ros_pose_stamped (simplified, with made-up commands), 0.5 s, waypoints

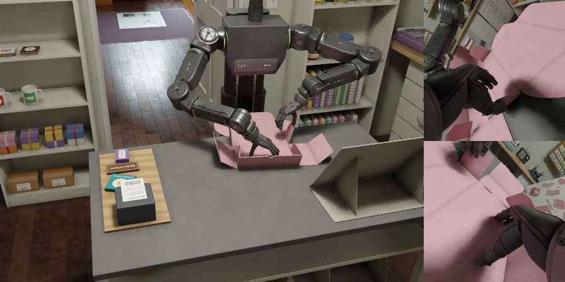R 504 -39 13, 1 2 -100, 7 100 2, 81, tips 13 -10 103, 18 89 104, 3 90 105, -10 90 102, -23 88 86. L 357 91 63, 16 0 -99, 3 100 0, 40, tips 13 -13 104, 18 -66 105, 3 -66 105, -11 -67 102, -23 -68 92. Base. Camera 1923 -443 975, -85 12 -52, 13 99 1
right_pose: {position: {x: 0.5042, y: -0.0391, z: 0.0129}, orientation: {x: 0.033, y: 0.999, z: 0.012, w: 0.003}}
right_gripper: {position: 0.0806}
right_thumb: {thumb_x: 0.0126, thumb_y: -0.0103, thumb_z: 0.1030}
right_index: {index_x: 0.0177, index_y: 0.0888, index_z: 0.1043}
right_middle: {middle_x: 0.0034, middle_y: 0.0904, middle_z: 0.1048}
right_ring: {ring_x: -0.0103, ring_y: 0.0900, ring_z: 0.1020}
right_little: {little_x: -0.0233, little_y: 0.0877, little_z: 0.0858}
left_pose: {position: {x: 0.3574, y: 0.0910, z: 0.0629}, orientation: {x: 0.015, y: 0.997, z: 0.001, w: 0.080}}
left_gripper: {position: 0.0401}
left_thumb: {thumb_x: 0.0128, thumb_y: -0.0130, thumb_z: 0.1042}
left_index: {index_x: 0.0176, index_y: -0.0657, index_z: 0.1050}
left_middle: {middle_x: 0.0032, middle_y: -0.0657, middle_z: 0.1052}
left_ring: {ring_x: -0.0105, ring_y: -0.0665, ring_z: 0.1023}
left_little: {little_x: -0.0230, little_y: -0.0679, little_z: 0.0917}
base: {forward: 0.0000, left: 0.0000, turn_left: 0.000}

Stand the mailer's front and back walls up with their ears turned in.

right_pose: {position: {x: 0.5032, y: -0.0386, z: 0.0062}, orientation: {x: 0.031, y: 1.000, z: 0.000, w: -0.002}}
right_thumb: {thumb_x: 0.0138, thumb_y: -0.0063, thumb_z: 0.1038}
right_index: {index_x: 0.0176, index_y: 0.0889, index_z: 0.1045}
right_middle: {middle_x: 0.0035, middle_y: 0.0959, middle_z: 0.1045}
right_ring: {ring_x: -0.0102, ring_y: 0.0893, ring_z: 0.1019}
right_little: {little_x: -0.0232, little_y: 0.0875, little_z: 0.0861}
left_pose: {position: {x: 0.3581, y: 0.0913, z: 0.0627}, orientation: {x: 0.015, y: 0.997, z: 0.001, w: 0.079}}
left_gripper: {position: 0.0161}
left_thumb: {thumb_x: 0.0154, thumb_y: -0.0381, thumb_z: 0.1027}
left_index: {index_x: 0.0183, index_y: -0.0517, index_z: 0.1046}
left_middle: {middle_x: 0.0032, middle_y: -0.0747, middle_z: 0.1052}
left_ring: {ring_x: -0.0105, ring_y: -0.0745, ring_z: 0.1023}
left_little: {little_x: -0.0216, little_y: -0.0712, little_z: 0.0925}
